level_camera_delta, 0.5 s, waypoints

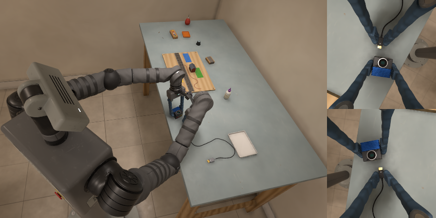R 226 1033 731, -14 97 22, 85 0 53, 14. L 169 1035 794, 14 97 -22, -84 0 -54, 48. Camera 1060, 7 79 61, 100 -9 0

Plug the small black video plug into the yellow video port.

R490500511503497501487 L500502500500500500490
